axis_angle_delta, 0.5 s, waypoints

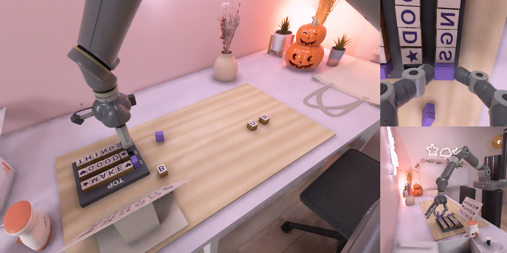R 712 119 67, 13 -1 -99, 98 -12 13, 24, tips 0 -24 176, 30 108 169, 0 23 178, -30 108 170. Base. Camera 208 214 510, 61 -44 -66, -62 -78 -5

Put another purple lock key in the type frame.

position: 0.4 0.0 -0.6; rotation: 0.15 0.99 -0.08 4.6; gripper: 0.9; thumb: 0.0 0.4 -0.2; index: 0.0 0.0 0.0; middle: 0.0 -0.7 -0.2; ring: 0.0 0.0 0.0
